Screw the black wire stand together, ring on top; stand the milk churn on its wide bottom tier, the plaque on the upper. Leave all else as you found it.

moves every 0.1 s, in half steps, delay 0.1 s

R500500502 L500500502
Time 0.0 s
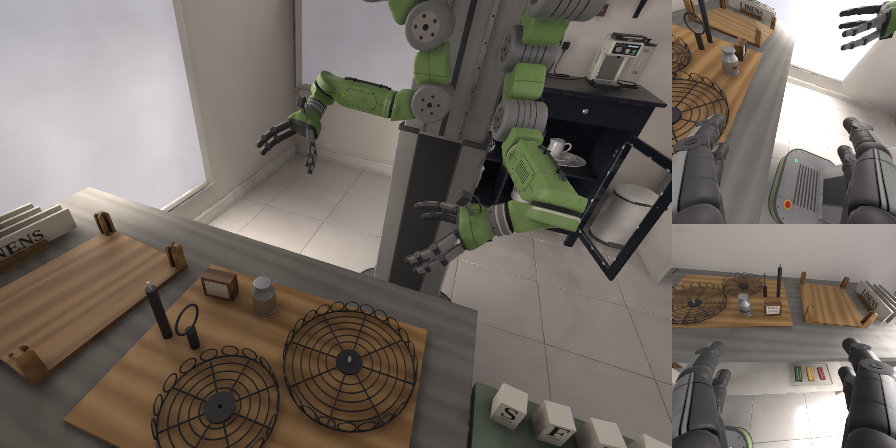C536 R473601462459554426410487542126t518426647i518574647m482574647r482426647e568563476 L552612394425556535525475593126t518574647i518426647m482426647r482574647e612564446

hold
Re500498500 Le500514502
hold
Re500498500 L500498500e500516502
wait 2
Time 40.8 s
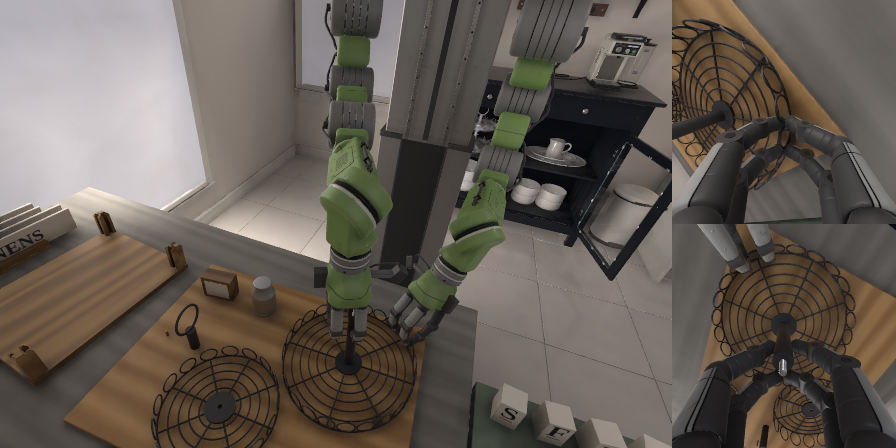C536 R511623344500600500489500401014t518485646i518515646m482506643r482492644e512563421 L544646357462591482582542539000t519507646i518493646m482494646r482508646e604589437

R506500519500618500500
R510498516500618500500t500509497i500488495r500504498
R511498514502616500500m500496498r500505498
R515498511502616500500t500510496i500488495
R516498509500618502500
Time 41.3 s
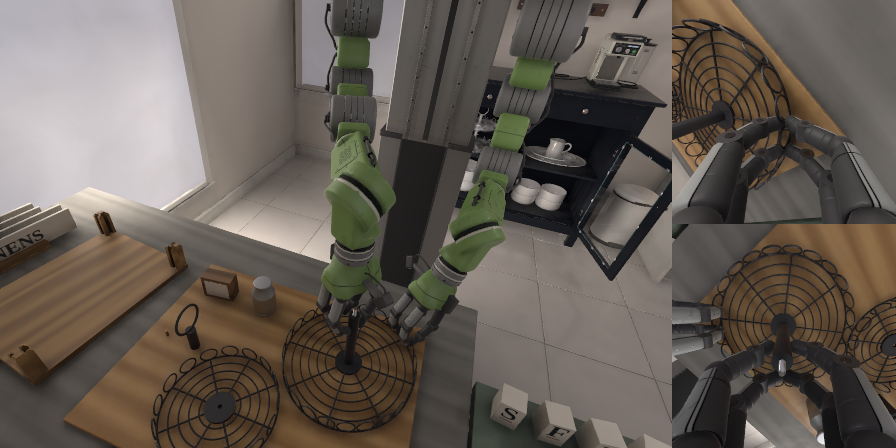C536 R513623348501600500407501463014t518484646i518514646m482505643r482493643e513560425 L544646357462591482582542539000t519508646i518493646m482494646r482508646e604590436

R517498505500618502500r500504498
R516498501500616500500
R516498499500608500500 Lt499488494
R510498500500570500500
R504498501
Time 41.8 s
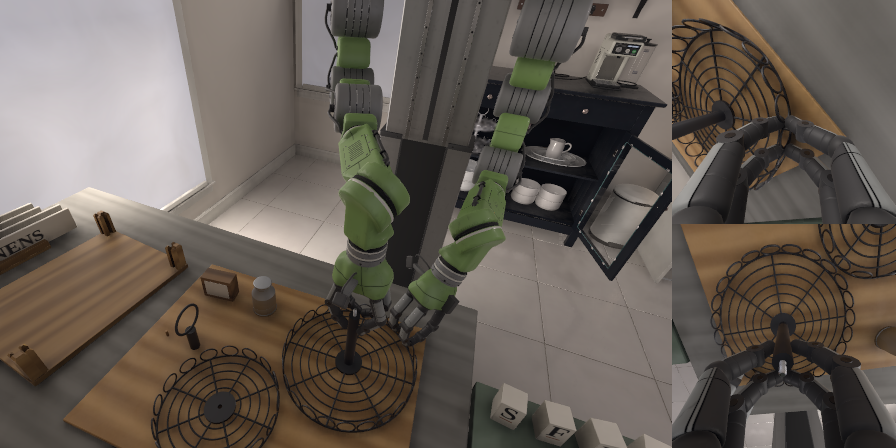C536 R517623347500600501416500554014t518484646i518514646m482505643r482493643e515555424 L544646357462591482582542539000t518507646i518494646m482494646r482508646e604590437

hold
R500498502500500500500
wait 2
Rt500508497i500490496
Rt500503499i500497499m500499499r500501499
Rt500499500i500501500m500501500r500499500
R499496504t500498500i500501500m500501500r500499500
Rt500498500i500501500m500502500r500498500e500508502 Le500498500
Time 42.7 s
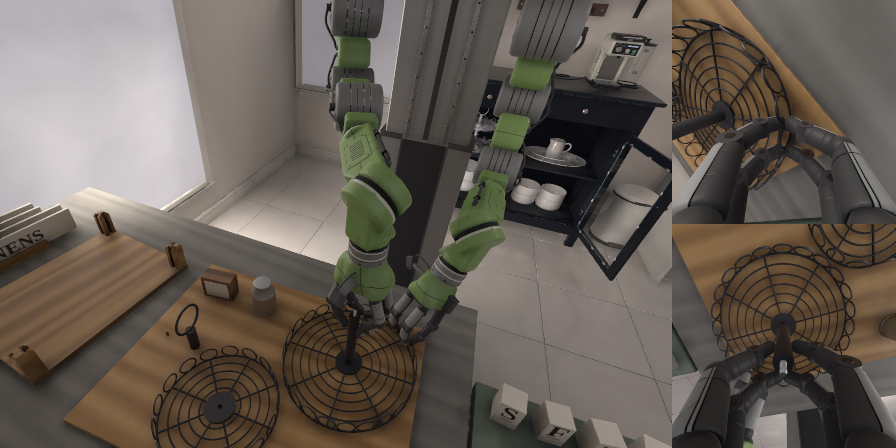C536 R517623347500600501417500555017t518483646i518516646m482506643r482491643e515554424 L544646357462591482582542539000t518507646i518494646m482494646r482508646e604590437

Rt500498500i500502500m500503500r500497500
R500500502t500495500i500506500m500509501r500492501
Rt500491500i500510500m500516502r500486502
Rt500493500m500516503r500486502
Rr500490502
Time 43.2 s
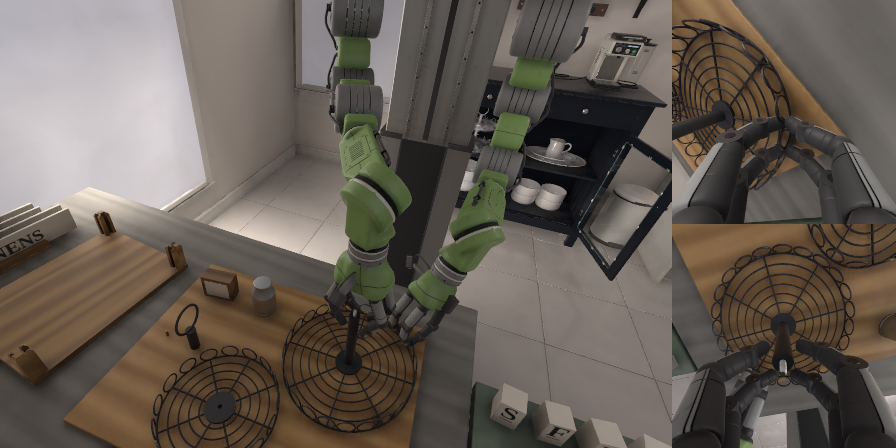C536 R517623347500600501417500555034t518474646i518524646m482520645r482479645e515555424 L544646357462591482582542539000t518507646i518494646m482494646r482508646e604590437

Rm500506501r500494501
Rm500503501r500497501
R501496504
R500480502
R498462502m500501500
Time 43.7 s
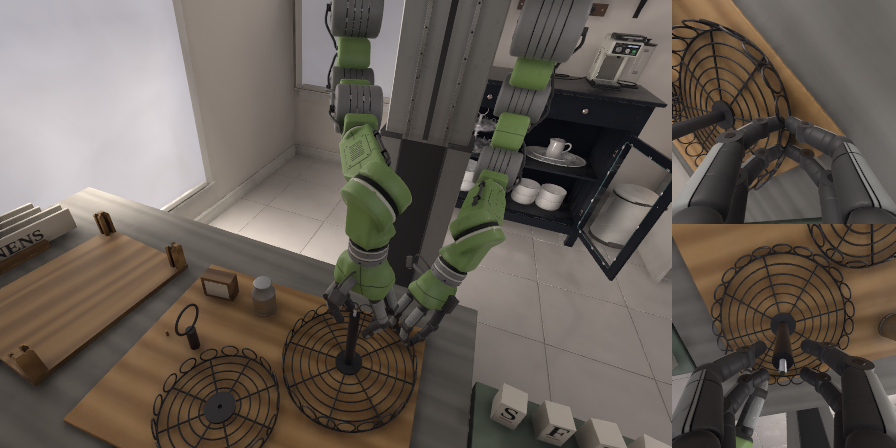C536 R517621347500600501417500555037t518474646i518527646m482526647r482473646e515555424 L544646357462591482582542539000t518507646i518494646m482494646r482508646e604590437

R494442501498494500500
R490432502496486501500
R477436499493468504500
R462450496489452506500
R448468495488438509500
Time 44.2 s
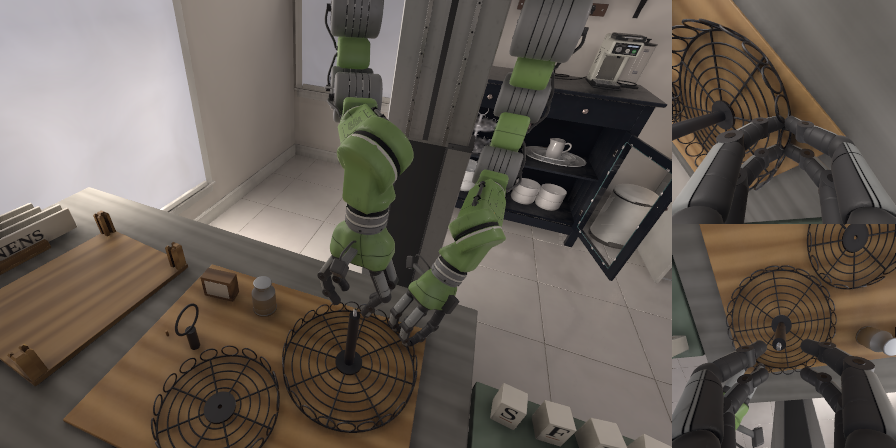C536 R513606346498600495406500535037t518474646i518527646m482527647r482473646e514551427 L544646357462591482582542539000t518507646i518494646m482494646r482508646e604590437

R440482496486432511500
R438498499486432513500
R436508499487434515500
R437520501489436517500
R437530503490438519500
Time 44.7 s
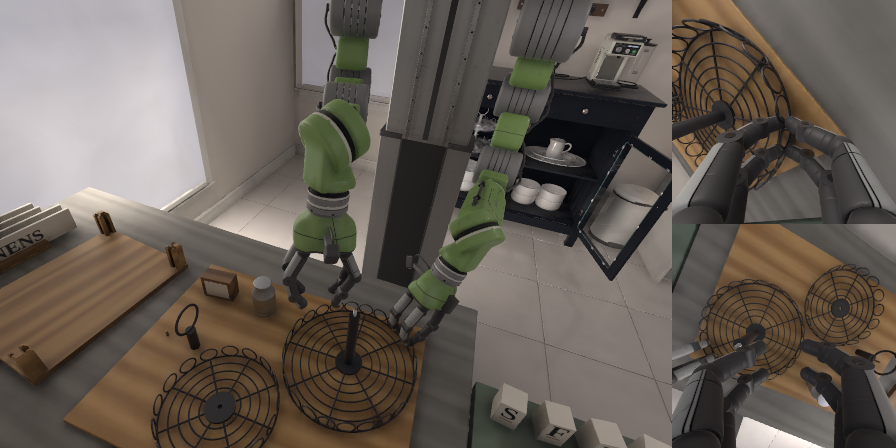C536 R496606345494598481404489475037t518474646i518527646m482527647r482473646e508559433 L544646357462591482582542539000t518507646i518494646m482494646r482508646e604590437

R439538503490440521500
R441542500490442521500
R441548502492442522500
R441554502493444524500
R443558502493446524500
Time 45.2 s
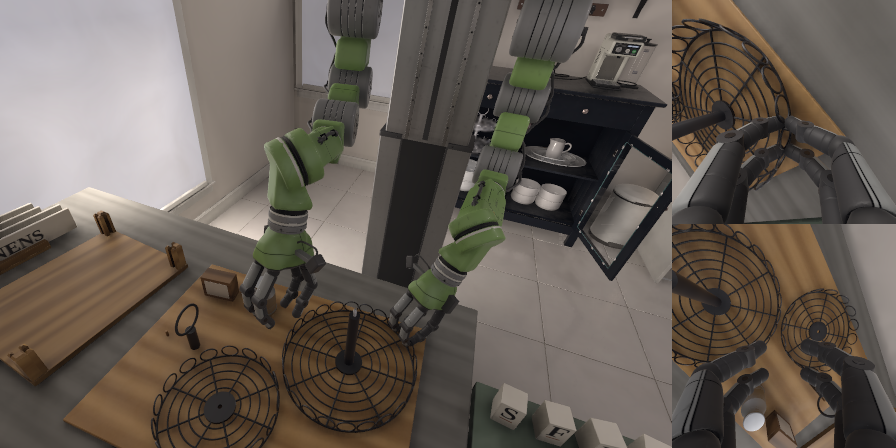C536 R479619344489594469433470432037t518474646i518527646m482527647r482473646e504570438 L544646357462591482582542539000t518507646i518494646m482494646r482508646e604590437

R445562501493448524500
R453562502492454522500
R462556502494464520500
R478542503497478513500e495526507 Le500498500
R492526502
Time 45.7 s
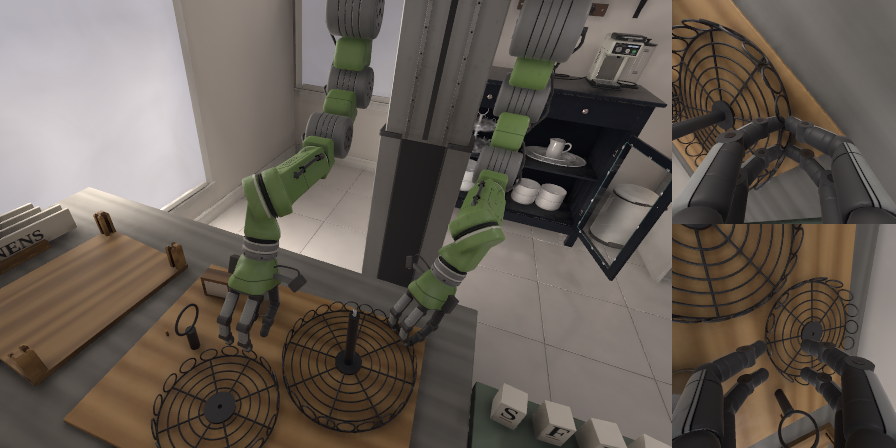C536 R468634344486591460468458415037t518474646i518527646m482527647r482473646e502578442 L543646357462591482582542539000t518507646i518494646m482494646r482508646e604590437

R498512502498498502500
hold
R500498502500500500500
hold
R500498502
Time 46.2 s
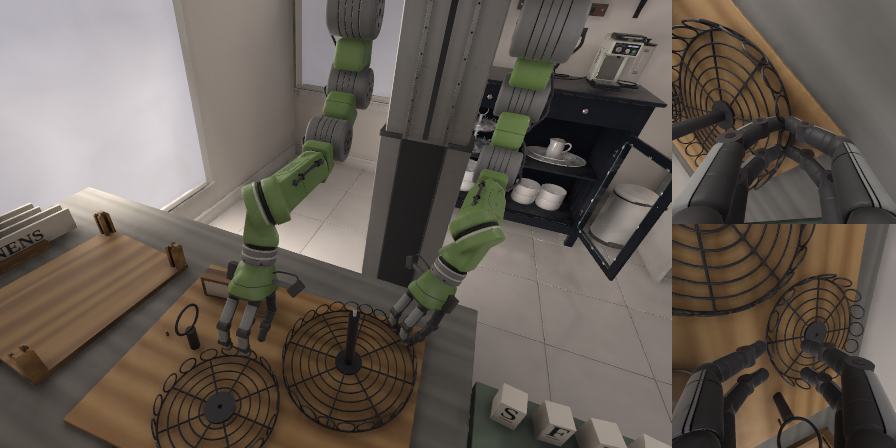C536 R467636344486590460470457415037t518473646i518527646m482527647r482473646e502579442 L544646357462591482582542539000t518507646i518494646m482494646r482508646e604590437

hold
hold
R502506502t500505500i500496500m500495500r500505500
R504516501
R505530503i500496500m500495500r500505500
R503538503502498500500t500505500i500496500m500495500r500505500
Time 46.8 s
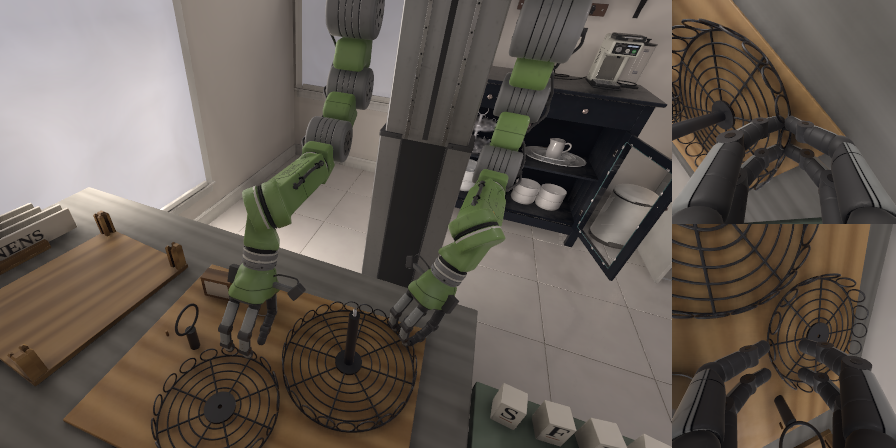C536 R468640344486590460469457415029t518478646i518523646m482523647r482478646e502580442 L544646357462591482582542539000t518507646i518494646m482494646r482508646e604590437

R502538502i500496500m500495500r500505500
R500530502t500505500i500496500m500495500r500505500
R500520502t500505500i500496500m500495500r500505500
R500510502i500496500m500495500r500505500
R502504502t501504500i500496500m500495500r500505500
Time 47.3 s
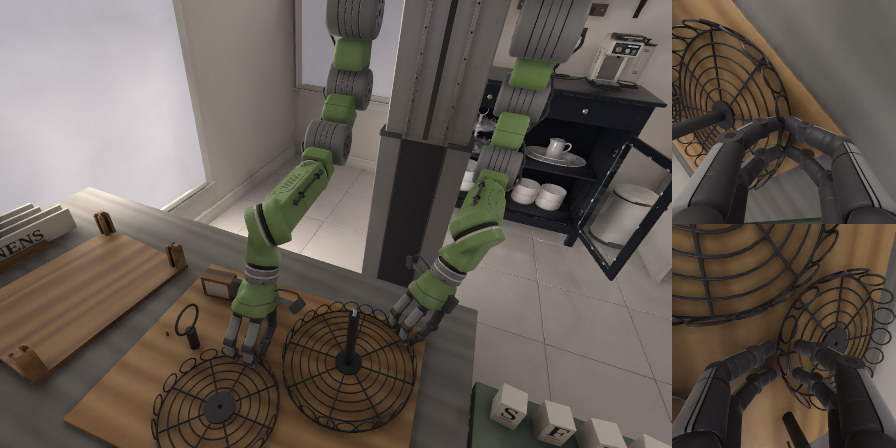C536 R468647344486591461470458414016t518485646i518518646m482516647r482485647e502581442 L543646357462591482582542539000t518507646i518494646m482494646r482508646e604590437

Rt501504500i500496500m500495500r500505500
Rt500504500i500496500m500495500r500505500
R500498502t500504500i500496500m500495500r500505500
Rt500504500i500496500m500495500r500505500
Rt500504500i500496500m500495500r500500499
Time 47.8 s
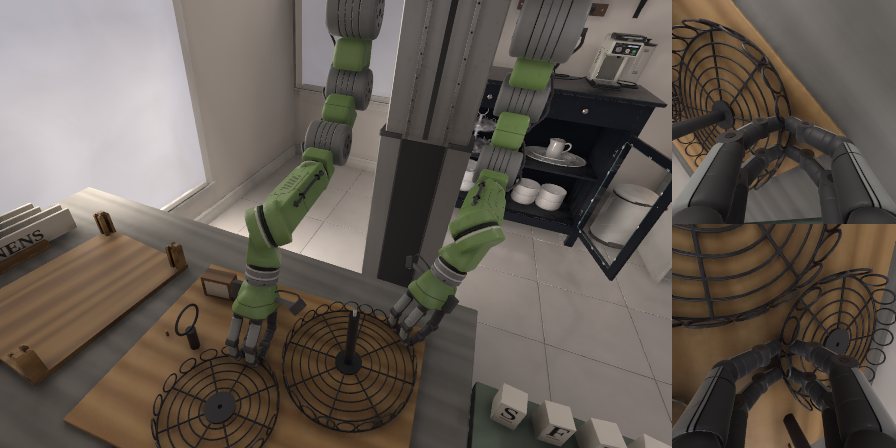C536 R468647344486591461470458414005t518491646i518512646m482509647r482491647e502581442 L544646357462591482582542539000t518507646i518494646m482494646r482508646e604590437

Rt500504500i500496500m500495500r500499500
Rt500499500i500496500m500500499
Rt500499500i500495500m500500499
Rt500506497i500493497m500490496r500508497
Rt500516492i500482490m500478489r500520489
Rt500519490i500478486m500473485r500525486
Rm500475486r500522488
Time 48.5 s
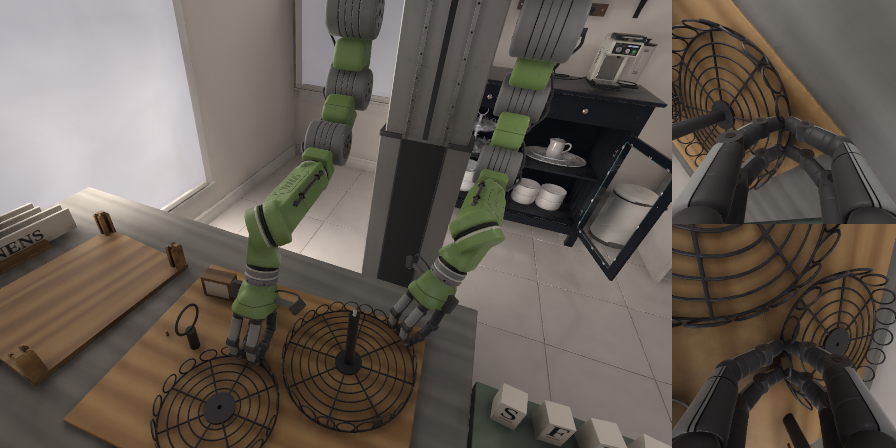C536 R468647344486591461470458414000t519495645i518506646m482506646r482494645e502581442 L543646357462591482582542539000t518507646i518494646m482494646r482508646e604590437

Ri500477486m500473484r500521489
Rt498517490i500474484m500470481r500523487
Rt498519489i500471481m500468479r500526485
R500496500t498520488i500470479m500467477r500527483
Rm500467478
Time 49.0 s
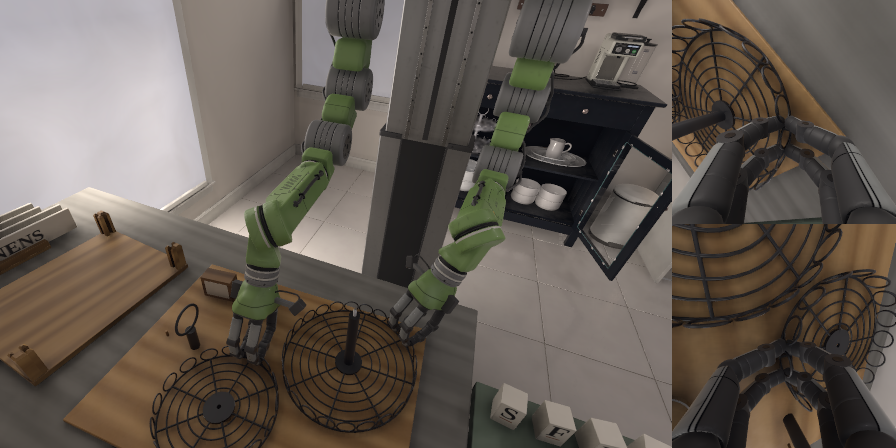C536 R468647344486591461470458414000t520497644i518506645m482505646r482495644e502581441 L544646357462591482582542539000t518507646i518494646m482494646r482508646e604590437

Ri500470480r500527484
Rt498514493i500477486m500474485r500519490
Rt498512494i500478488m500476486r500518492
R503496503496502501500
R503492503492500502500t498513493i501477487m501475485r501518491
R501484504489500504500t498514492i501476485m501473483r501520489
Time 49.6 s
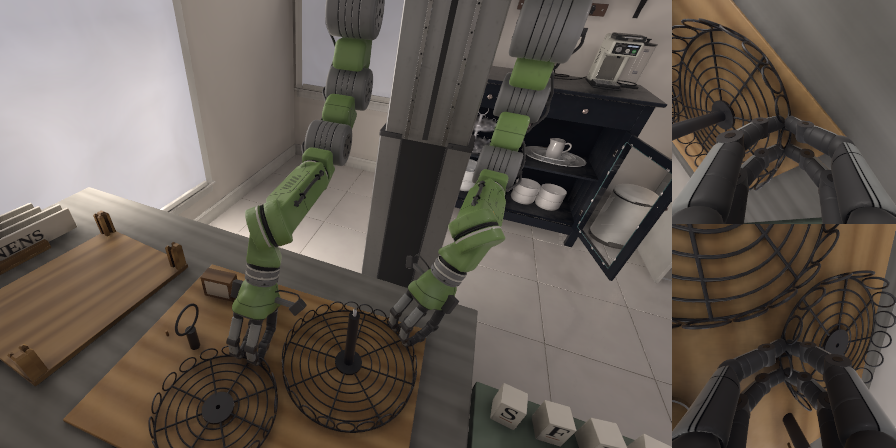C536 R468647344486590459470456415000t520497645i518507646m482505646r482494645e502582443 L543646357462591482582542539000t518507646i518494646m482494646r482508646e604590437

R501476504485500505500t498513493i501477486m501475485r501519490
R503464503481500508500i501477486m501475485r501518491
R508450507481498508500t498514493i501475485m501473483r501520490
R515436511485496505500t498516491i501472482m501470480r501522488
R526426517490492502500t498517490i501469479m501467477r501525485 Lt501488494i499525484r499482492
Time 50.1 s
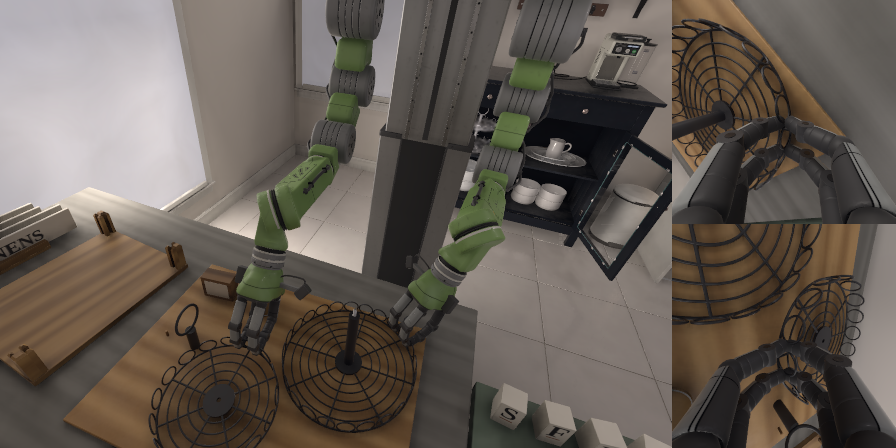C536 R469636345482583447474444422000t520498644i518508646m482505647r482495644e505584452 L543646357462591482582542539000t518507646i518494646m482494646r482508646e604590437

R535422521496486501500t498518490i501467478m501466476r501526485
R542420526500484502500i501467477m501466476r501526485
R547420529500484502500t497516491i501467477m501466476r501525486
R549420530500482500500
R554424532500480500500i501467477m501466476r501524487
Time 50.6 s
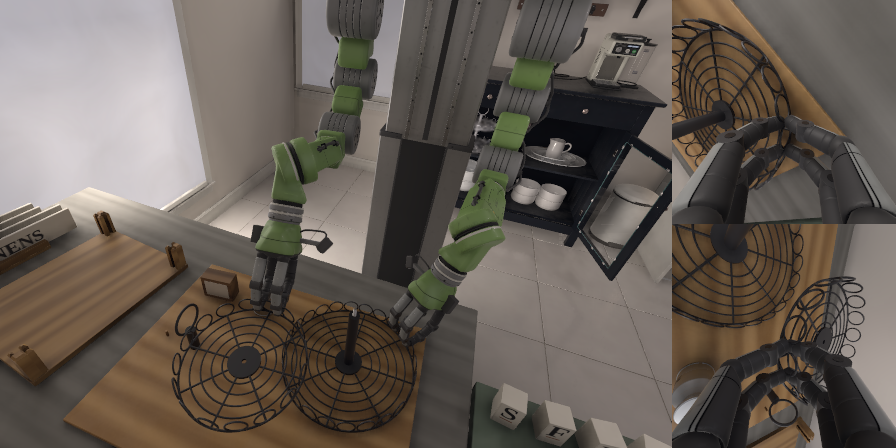C536 R481615352488582444486443419000t520500644i518508646m482505647r482496643e509581460 L544646357462591482582542539000t519507645i518494646m482494646r482508646e604590437

R556430535500478500500i501467477m501466476r501524487
R564440540500476500500i501467476m501466475r501524486
R570450542500474498500t497515491i501467476m501466475r501524486
R575466543500472498500i501466476m501466475r502524487
R577482545498470500500i501466476m501466475r502524487
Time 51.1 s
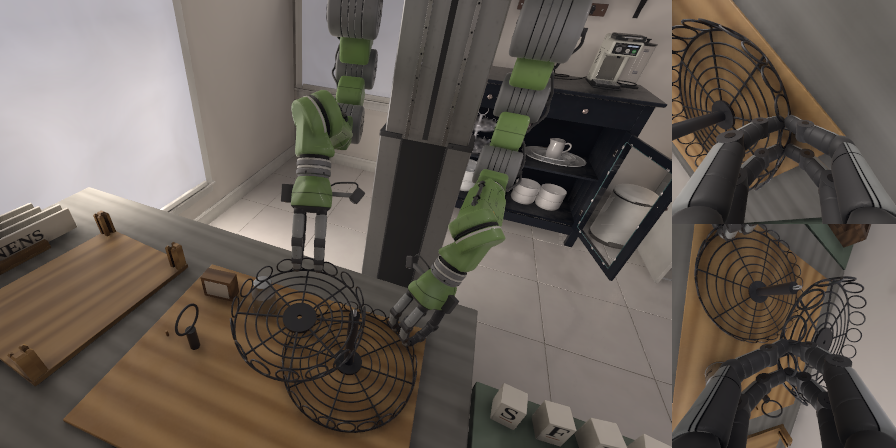C536 R498601362501582443504443418000t520500644i518508646m482504647r482496643e512577468 L544646357462591482582542539000t519507645i518494646m482494646r482508646e603590436

R570498542498474500500i502466476m502466475r502524487
R554510534498480498500i502466476m502466475r502524488
R535516521498486498500i502466476m502466475r502524488
R517514511t497514492i502466476m502466475r502524488
R505510505i502466475m502466474r502524487
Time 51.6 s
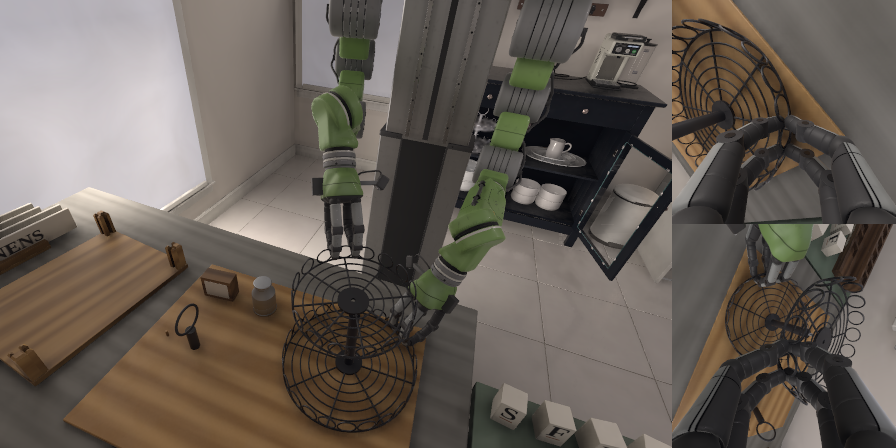C536 R511603369510581443517442420000t520499644i518508646m482504647r482496644e514578477 L544646357462591482582542539000t519507645i518494646m482494646r482508646e603590436

Ri502466475m502466474r502524487
Ri502466475m502465474r502524487
Rt496514492i502466475m502465474r502524487
Ri502466475m502465474r502524487
Ri502466474m502465474r502524487
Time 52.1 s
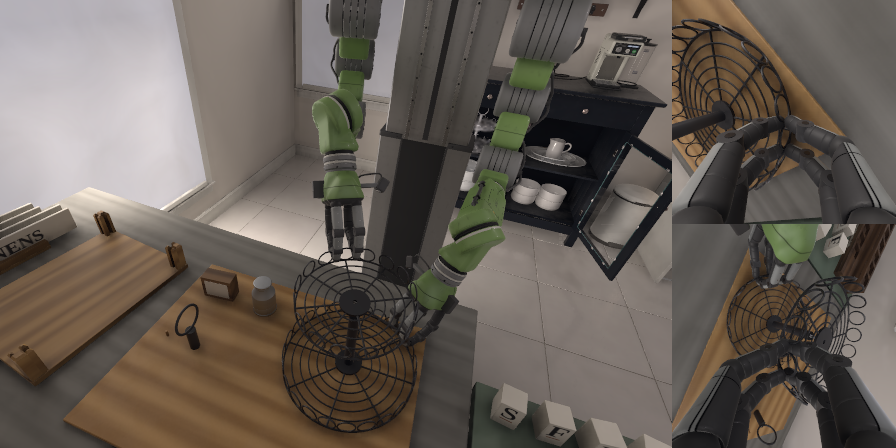C536 R511604369510581443516442420000t520499644i518508646m482504647r482496644e514579477 L544646357462591482582542539000t519507645i518494646m482494646r482508646e603590436

Ri502465474m502465474r502523487
Ri502465474m502465474r502523487
R502498502i502465474m502465473r503523487
Ri502465474m502465473r503523488
R501498504i502465474m502465474r503523489
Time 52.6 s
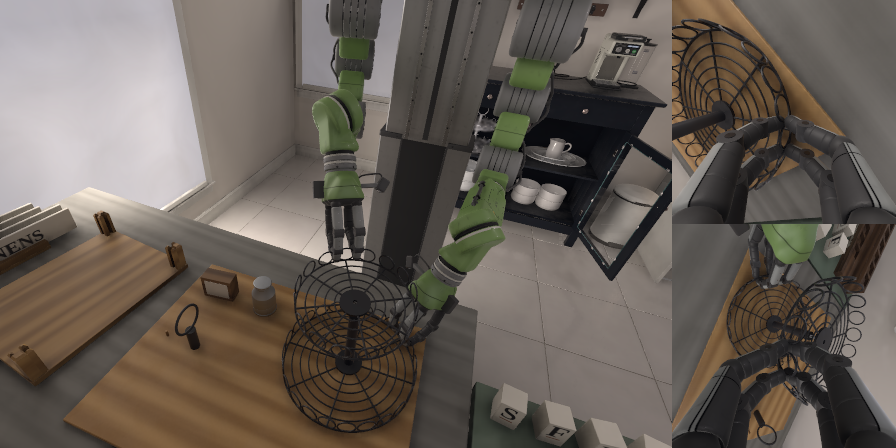C536 R511604369510581443516442420000t520499644i518507646m482504647r482496644e514579477 L544646357462591482582542539000t519507645i518494646m482494646r482508646e603590436

Rt496514493i502465474m502465474r503522489
R500498502496500499500i502465474m502465473r503523488
R500502502494500499500i502465473m502465473r503523487
R501506504492500502500t496514492i503465473m503465473r503523488
R503512503490500502500i503465473m503465473r503523488
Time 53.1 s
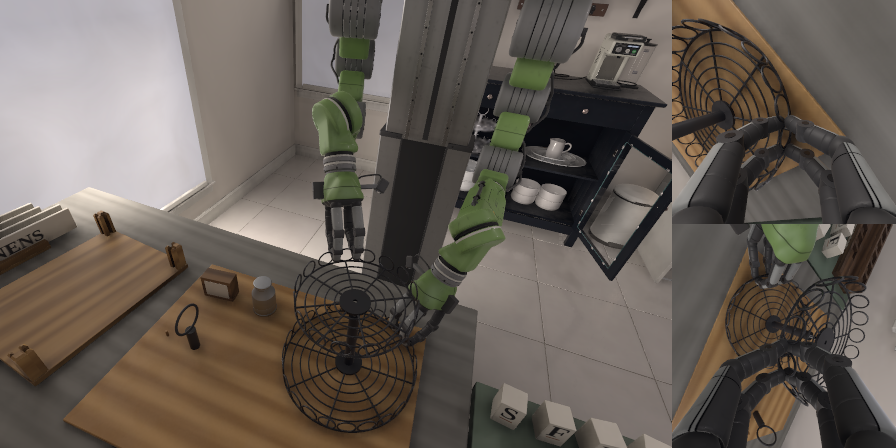C536 R511605369510580440517440422000t520499644i518507646m482504647r482496644e514579479 L544646357462591482582542539000t519507645i518494646m482494646r482508646e603590436

R505516503488500502500i503465473m503465473r503522488
R503516503i503465473m503465473r503522488
R501512504494500501500i503465473m503465473r503522489
R500512502i503465473m503465473r503522489
R500514502i503465473m503465473r503522489
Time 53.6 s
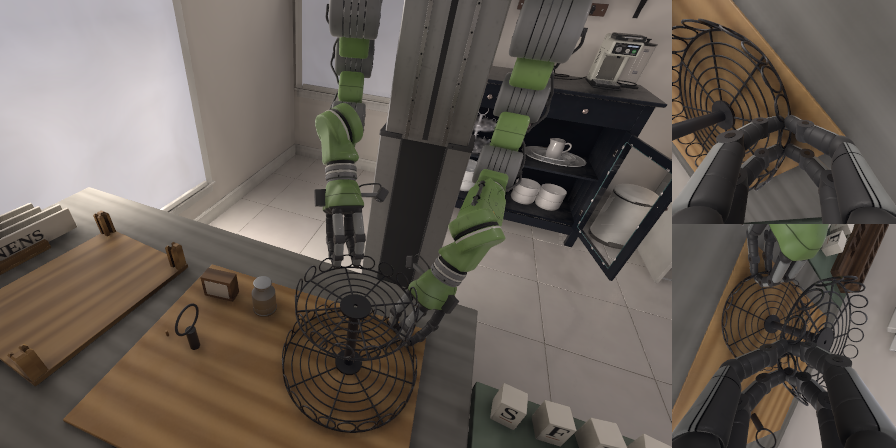C536 R511609369509576436517436425000t520499644i518507646m482504647r482496644e514581483 L544646357462591482582542539000t519507645i518494646m482494646r482508646e603590436

R500514502i503465473m503464473r503522489
R500512502i503465473m503464473r503522489
R500510502i503464472m503464472r504522489 Lt499488495i501526484m501525485r501481492
R501506504t496513493i503464472m503464472r504522489
R501502504i503464472m503464472r504522489
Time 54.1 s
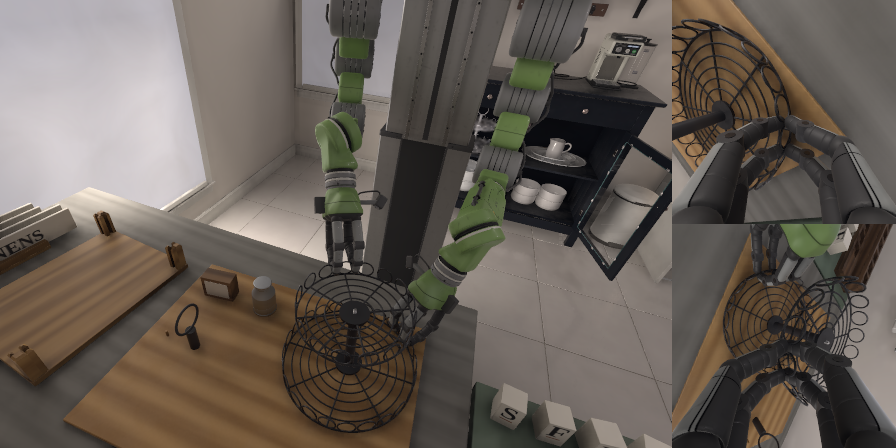C536 R511613369509577436517436425000t520499644i518507646m482504647r482495644e514582483 L544646357462591482582542539000t519508646i518494646m482494646r482508646e603590436

Ri503464472m503464472r504522489
Ri503464472m503464472r504522489
Ri503464472m503464472r504522489 Li501525484m501524485r501480491
R500498502500500500500t497510495i503471480m503471480r503517492
Rt499503499i501489495m501489495r501506498
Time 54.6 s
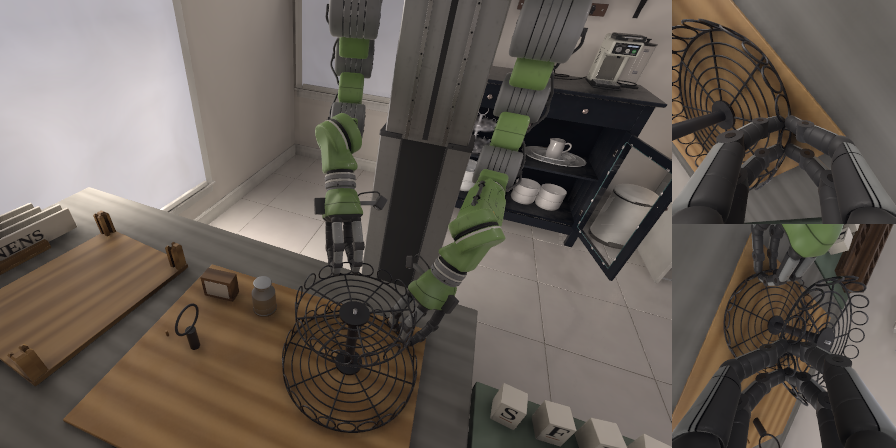C536 R511613369509577437517436425000t520499644i518507646m482504647r482495644e514582483 L544646357462591482582542539000t519508646i518494646m482494646r482508646e603590436

Rt500499500i500501500m500501500r500500501
Rt500499500i500501500r500499500
Rt500498500i500501499m500501499r500498500
Rt499497500i500500499m500500499r500497500
Rt499493501i500504499m500505499r500493501
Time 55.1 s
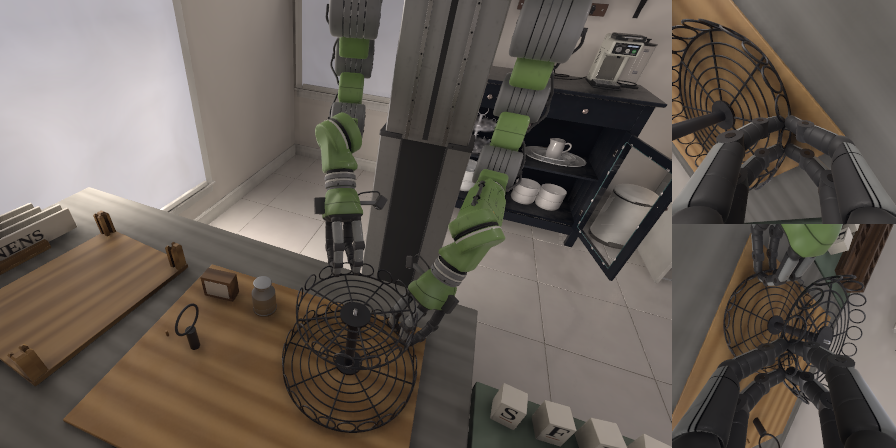C536 R511613369509577436517436425000t520496644i518511647m482509648r482493645e514582483 L544646357462591482582542539000t519508646i518494646m482494646r482508647e603590436

Rt498484501i500511499m500512498r500485501
Rt498476501i500518499m500520498r500477501
Rt499479501i500518500m500519500r500479501
Rt500489501i500510501m500512501r500489501
hold
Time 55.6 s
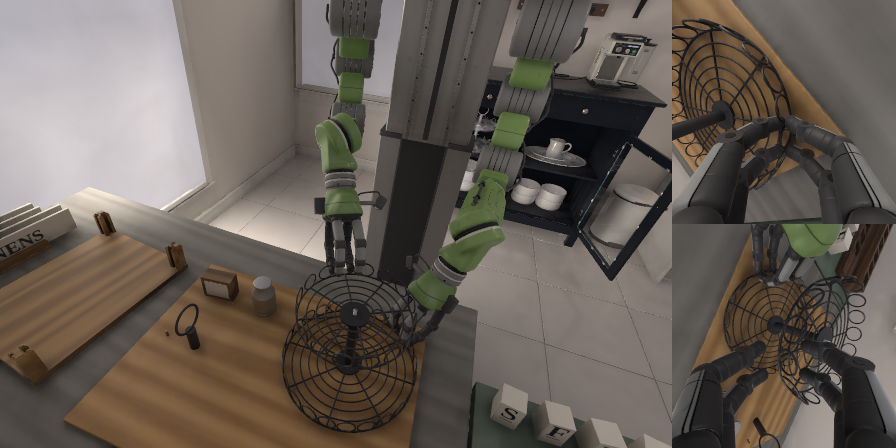C536 R511613369509577436517436425044t518470646i518530646m482529647r482469646e514582483 L544646357462591482582542539000t519508646i518494646m482494646r482508647e603590436

Rm500501500r500501500
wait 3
R500494502
R500482502 Lt499487494i501525484m501524485r501480491
R496470501502502498500 Li501525484m501524485r501480491
R480464502508514490500e499496476 Li501525484m501524485r501480491e500498502
R460464502514528481500 Li501525484m501524485r501480491
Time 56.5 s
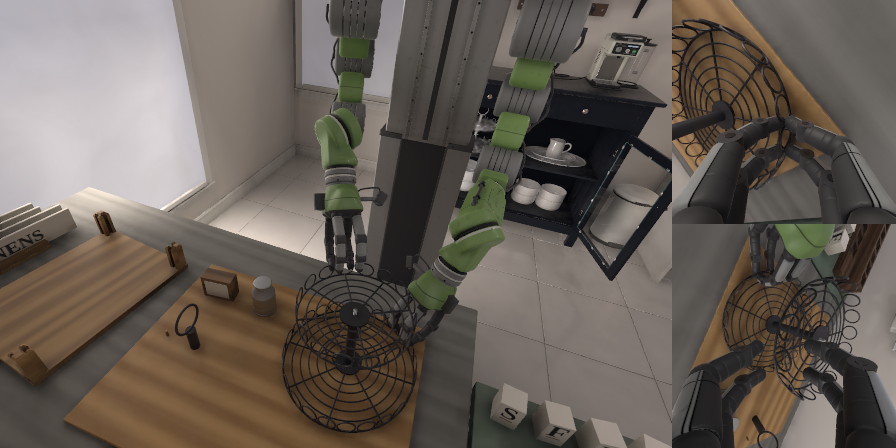C536 R510609369509577437515436424044t518470647i518530647m482530647r482470646e514581481 L544646357462591482582542539000t518508646i518494646m482494646r482508647e603590436

R438470499522542471500 Li501525485m501524485r501480491
R422480498529556465500 Li501525484m501524485r501480491
R412488492531564465500 Li501525484m501524485r501480491
R410494488532568467500 Li501525484m501524485r501480491
R411498484531570471500 Li501525485m501524485r501480491
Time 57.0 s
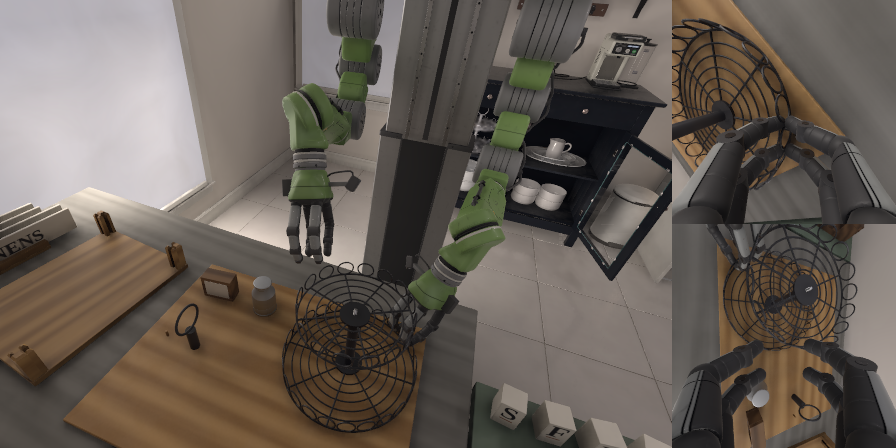C536 R491604368507588453461459417044t518470647i518530647m482530647r482470646e509573464 L544646357462591482582542539000t518508646i518494646m482494646r482508646e603589436

R410502480530572475500 Li501525485m501524485r501480491
R411508478530574477500 Li501525485m501524485r501480491
R413514475528576480500
R413520474527578484500
R413524474526578488500
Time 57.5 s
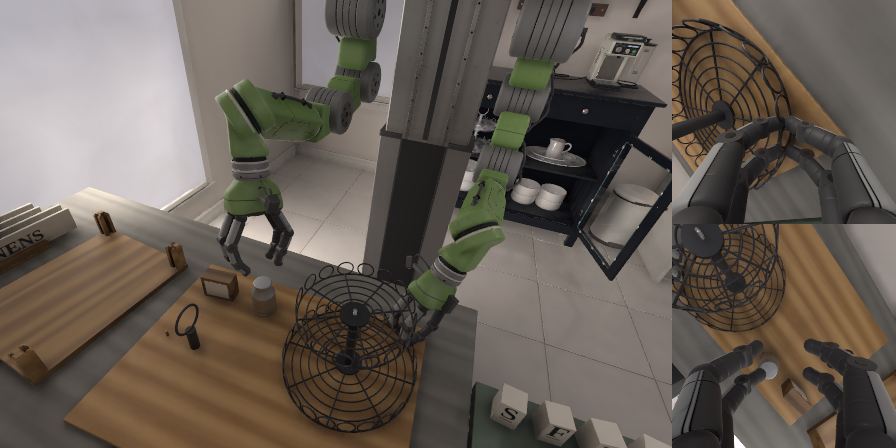C536 R467606362505597476410493457044t518470647i518530647m482530647r482470646e496561443 L544646357462591482582542539000t518508646i518494646m482494646r482508646e604589437

R412528472525578495500
R414534471524576497500
R427536475520568500500
R442538479516554501500
R465532489509534502500
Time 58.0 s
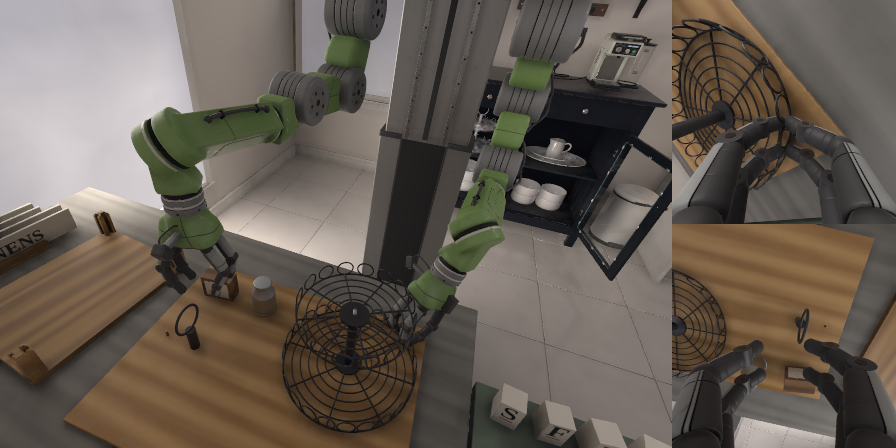C536 R445615356502600497402502522044t518470647i518530647m482530647r482470646e482549423 L543646357462591482582542539000t518508646i518494646m482494646r482508646e604589437

R485524497503516503500
R498512500
R502502500
hold
hold
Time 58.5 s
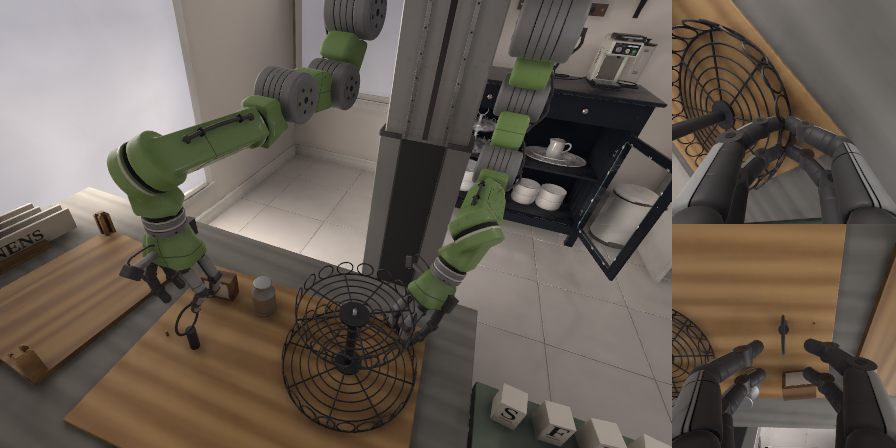C536 R441619355501600500406501533044t518470647i518530647m482530647r482470646e480549421 L543646357462591482582542539000t518508646i518494646m482494646r482508646e604589437

R502500502
hold
hold
R503500503
hold
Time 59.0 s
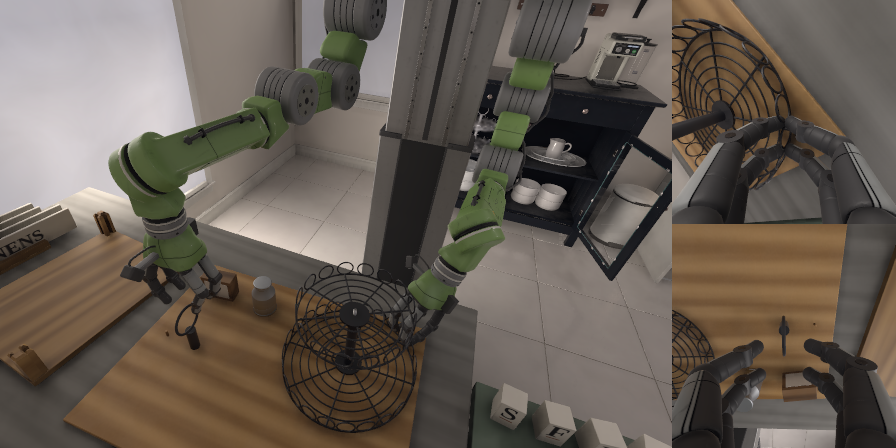C536 R441620354500600500405500533044t518470647i518530647m482530647r482470646e480549421 L543646357462591482582542539000t518508646i518494646m482494646r482508646e604589437

R502498502
hold
hold
R503512503t500505500i500494500m500495500r500505500e500512498
R503526505500502500500
R501550506t500505500i500494500m500495500
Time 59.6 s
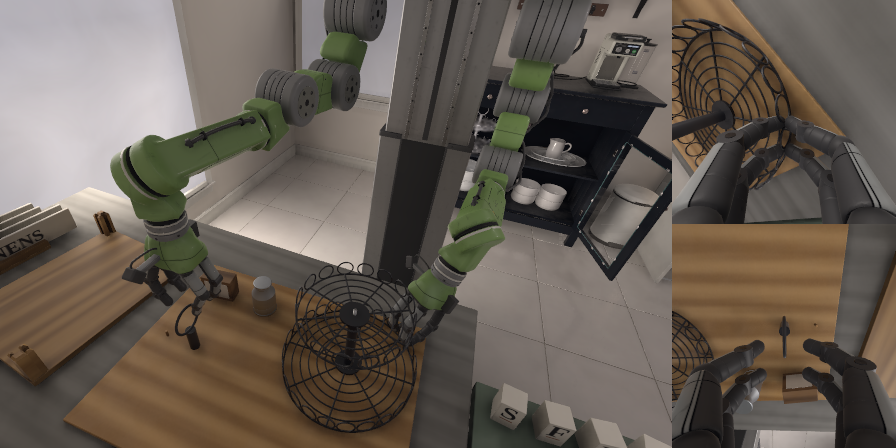C536 R441623355500600500406500533037t518474647i518527647m482527647r482473646e481552421 L543646357462591482582542539000t518508646i518494646m482494646r482508646e604590437

R501564504t500505500i500494500m500495500r500505500
R501572504t500505500i500494500m500495500r500505500
R500564502t500505500i500494500m500495500
R502548502t500505500i500494500m500495500r500505500
R502528502t500505500i500494500m500495500r500505500
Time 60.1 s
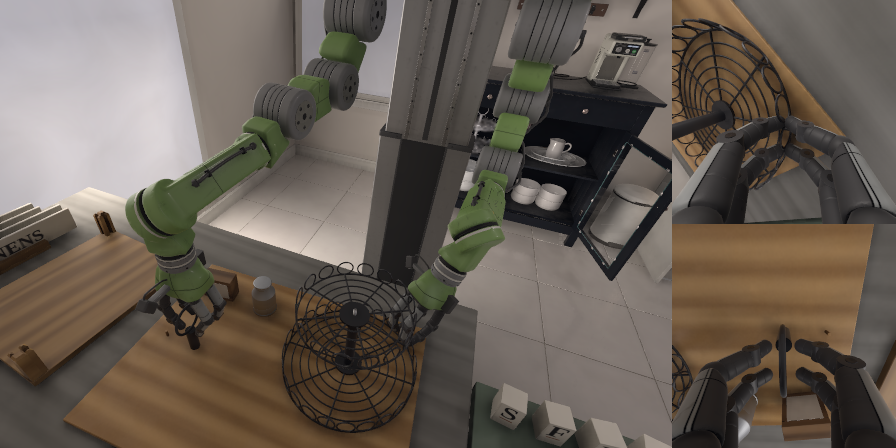C536 R441640355501600500406500533021t518481647i518518647m482520647r482479646e479557419 L543646357462591482582542539000t518508646i518494646m482494646r482508646e604590437

R502510502t500505500i500494500m500495500
Rt500505500i500494499m500495500r500505500
R503500503t500500499i500499499m500495500r500505500
Rt500499499m500495500
Rm500495500r500505500
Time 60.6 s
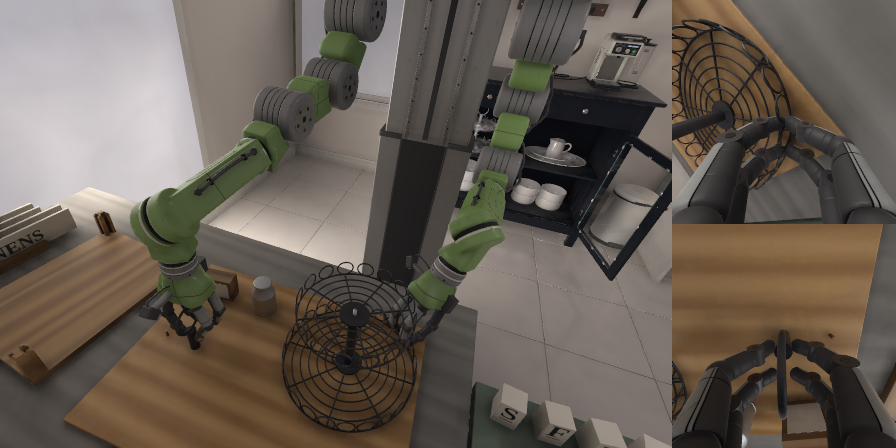C536 R441641355500600500406500533017t518483646i518516647m482513647r482486646e479558419 L543646357462591482582542539000t518508646i518494646m482494646r482508646e604590437

Rm500495500r500505500
Rm500495500r500505500
Rm500495500r500505500
Rm500495500r500505500
Rt500502499i500495498m500496498r500504498
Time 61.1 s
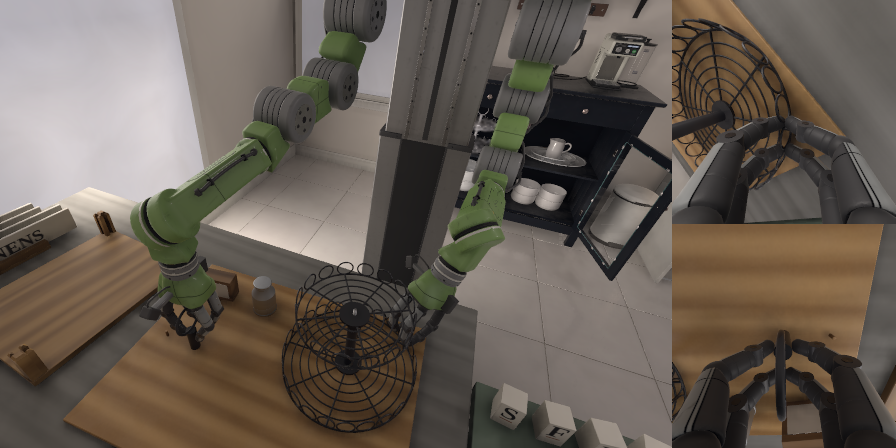C536 R441642355500600500406500533018t518483646i518516647m482507647r482492647e479558419 L543646357462591482582542539000t518508646i518494646m482494646r482508646e604590437

Rt500509497i500485494m500487493r500513493
Rt500516494i500477490m500478487r500521488
Rt500518492i500475488m500476485r500523486
Ri500475488m500476486r500523486
R500494502r500523487
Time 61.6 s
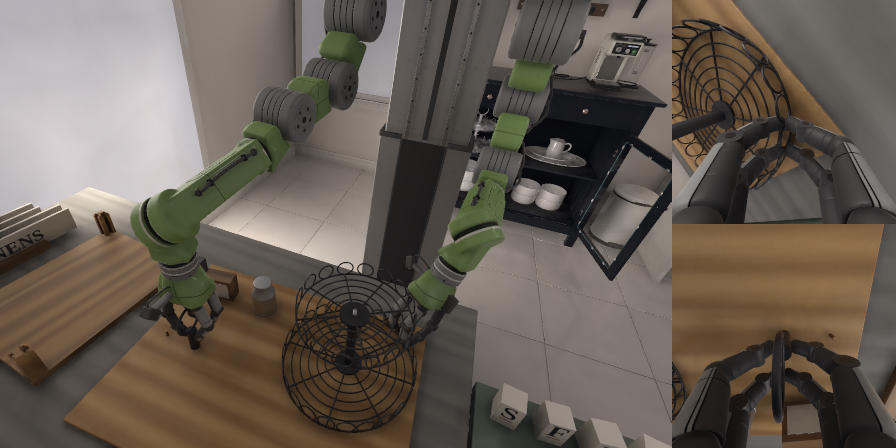C536 R441642355500600500406500533013t518485646i518514646m482504645r482494645e479558419 L543646357462591482582542539000t518508646i518494646m482494646r482508646e604590437

hold
hold
Rt500511496i500482493m500484492r500516492
R503496503t500507498i500489496m500490496r500510496
hold
R503494503e500506498 Le500498500
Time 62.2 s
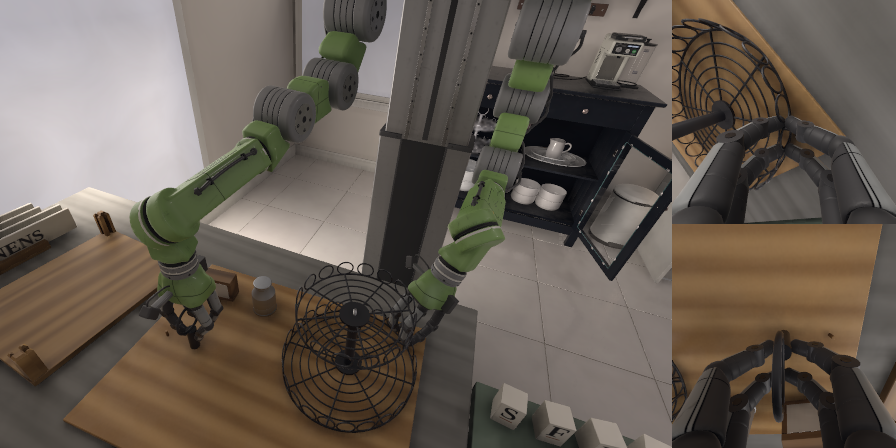C536 R441641355500600500406500533014t518484646i518514646m482505646r482494646e479558419 L543646357462591482582542539000t518508646i518494646m482494646r482508646e604590437

R500490502m500489495e500506498 Le500496500
R502480502500496500500
R509466502500488500500
R517452503500472500500
R525446501500450500500
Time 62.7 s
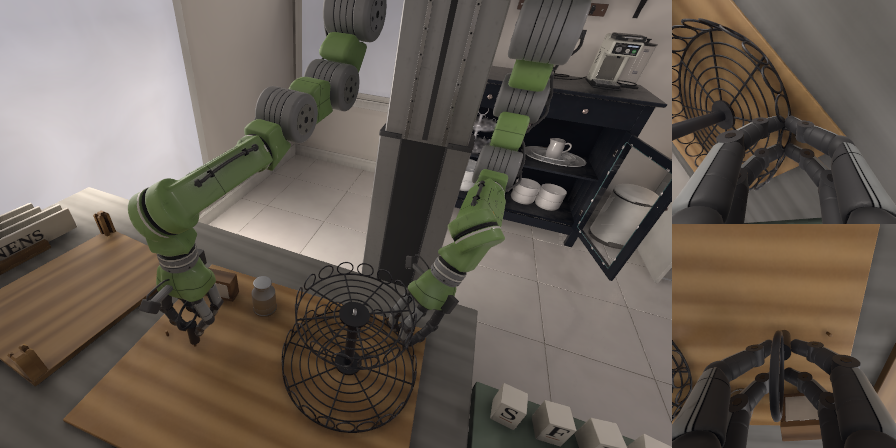C536 R443635355500600500403500523014t518484646i518514646m482505646r482494646e481558421 L543646357462591482582542539000t518508646i518494646m482494646r482508646e604590437

R531446500500434500500t500510496i500486495m500487493r500513494
R536448498500424500500t500512495i500484493m500484492r500515492 Lt500487493i501524485r501480490
R538448498502418500500t500514494i500481492m500482490r500518491
R539448500502418500500t500515493i500479490m500480488r500520489e519502502 Le500498500
R539450500500418500500t500517493i500476489m500477487r500522488
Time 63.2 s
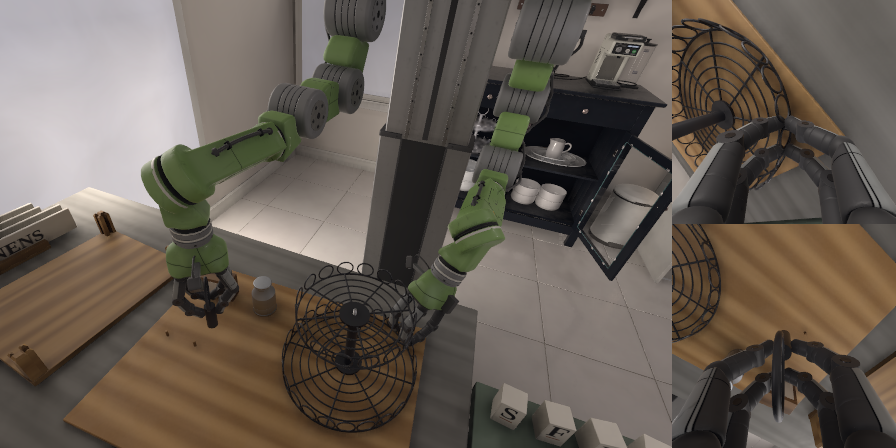C536 R452621354500600500410500455014t518484646i518514646m482505646r482494646e487557423 L543646357462591482582542539000t519507645i518494646m482494646r482508646e604589437

R539452500500418500500t500517492i500475488m500477486r500523486
R538452498502418498500
R538454498502418498500
R536458498500416500500
R539460500500416500500
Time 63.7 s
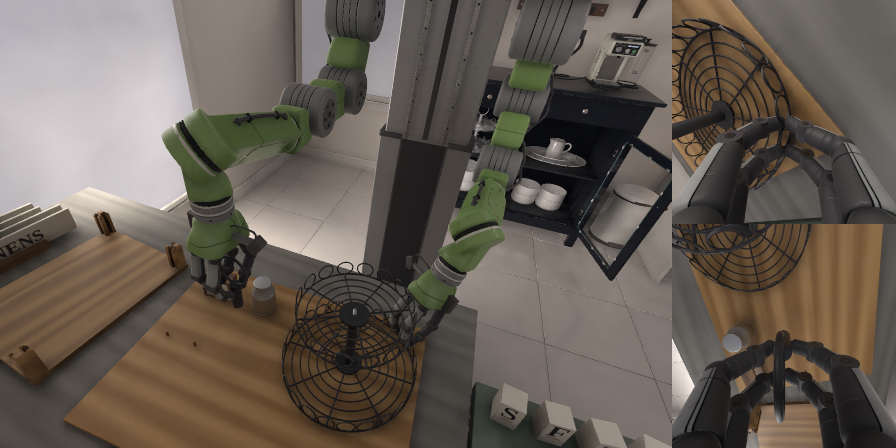C536 R462609353500600500467500406013t518485646i518514646m482505645r482494645e492557424 L543646357462591482582542539000t519507645i518494646m482494646r482508646e604589437

R539460500502418500500
R539462500502418500500
R537466500502418498500
R538468498500418498500
R538470498500418500500
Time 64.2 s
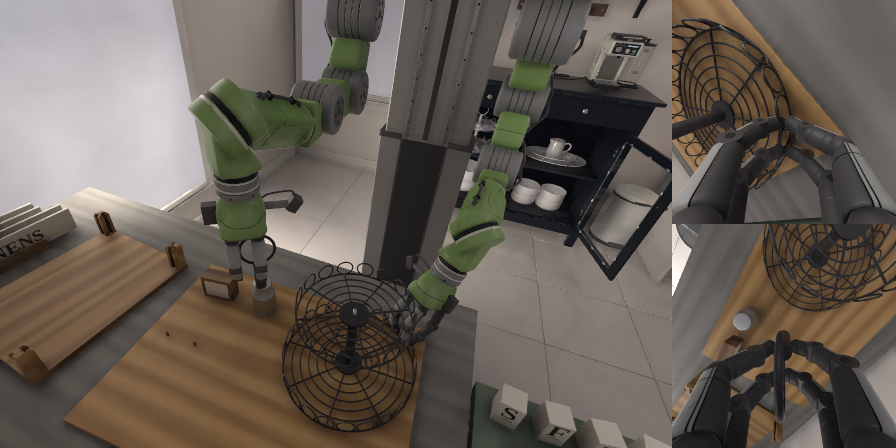C536 R472599352500600500542500409013t518485646i518514646m482505645r482494645e496555424 L544646357462591482582542539000t519507645i518494646m482494646r482508646e604589437

R539472500500418500500
R537474500500418500500e514488497
R537480500502418500500e514480499 Le500496500
R537482500502418500500e514478499 Le500502500
R539484500500418498500e514482499
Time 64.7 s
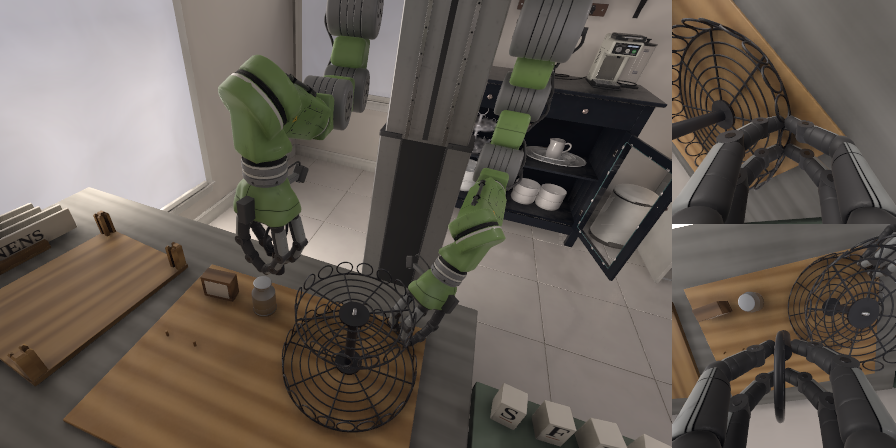C536 R482594352500600500593501464013t518485646i518514646m482505645r482494645e500552424 L544646357462591482582542539000t519507645i518494646m482494646r482508646e604589437

R538486498500418498500e514486499 Le500498500
R536488498500418500500e516488499 Le500500500
R537492500500416500500e516492499 Le500504500
R537492500500416500500e514494499 Le500504500
R539496500500418500500e516502497
